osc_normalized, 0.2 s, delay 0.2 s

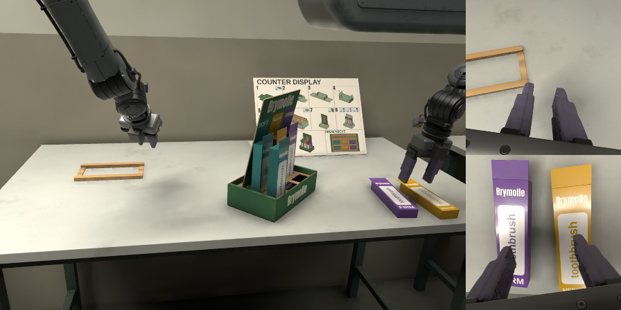R 219 -290 76, 12 11 -99, 11 -99 -10, 74. L 392 438 147, 68 -13 -72, -33 -93 -14, 26. Base. Camera -641 396 481, 92 -18 -34, -18 -98 3

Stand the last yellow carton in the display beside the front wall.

[0.011, -0.055, -0.004, -0.040, 0.056, -0.025, -0.57, 0.000, 0.000, 0.000, 0.000, 0.000, 0.000, 0.45, 0.000, 0.000, 0.000]
